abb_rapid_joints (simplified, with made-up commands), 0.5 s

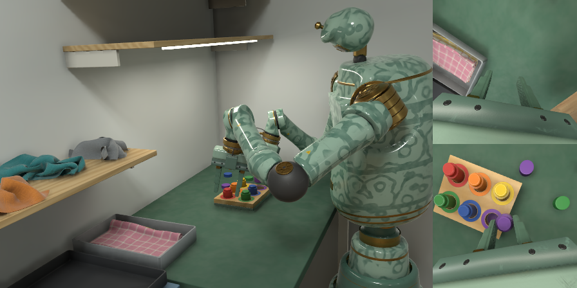R joints 13 27 -14 137 83 -142 75, 391 -226 79, 34 8 -94, 24 -97 1, 33. L joints 65 36 -57 117 110 -136 26, 470 164 151, 21 0 -98, -98 0 -21, 51. Torso joints 311. Base. Camera 331 1336 579, 13 -96 -24, -99 -12 -5
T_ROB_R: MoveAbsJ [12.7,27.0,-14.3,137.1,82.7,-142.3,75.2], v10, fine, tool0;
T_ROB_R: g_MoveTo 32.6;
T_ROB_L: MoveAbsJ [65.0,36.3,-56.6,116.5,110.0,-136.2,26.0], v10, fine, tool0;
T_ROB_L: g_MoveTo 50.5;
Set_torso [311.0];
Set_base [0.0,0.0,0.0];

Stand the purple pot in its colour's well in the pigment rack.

T_ROB_R: MoveAbsJ [15.6,24.5,-22.0,136.4,80.0,-142.8,78.1], v100, fine, tool0;
T_ROB_R: g_MoveTo 26.6;
T_ROB_L: MoveAbsJ [65.1,36.3,-56.6,116.6,110.1,-136.2,26.0], v10, fine, tool0;
Set_base [0.0,-0.2,0.0];
